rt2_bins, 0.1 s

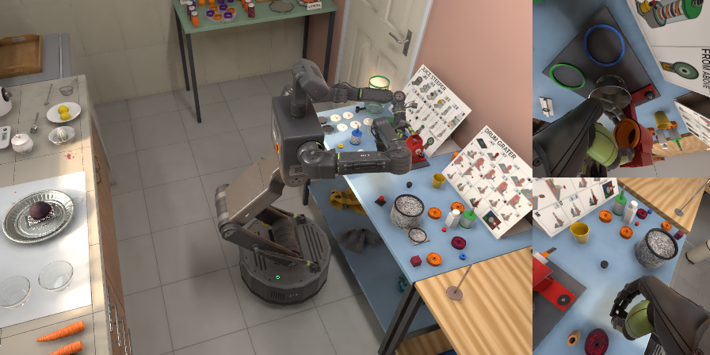R 446 -30 113, 8 41 -91, 25 -89 -38, 18, tips 15 30 124, 23 63 125, 6 63 125, -9 41 57, -21 41 52. L 615 86 116, 12 -99 -3, 26 1 97, 49, tips 15 -15 124, 24 -80 125, 6 -79 125, -10 -43 56, -22 -42 51. Base. Camera -360 -1422 1569, 12 68 -72, 99 -17 0

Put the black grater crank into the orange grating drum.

0 137 124 129 140 123 134 246 128 128 128 128 128 128 128 128 128 128 128 128 128 128 128 128 128 128 128 128 128 163 128 128 128 128 128 128 128 128 128 128 128 128 128 128 128 128 128 128
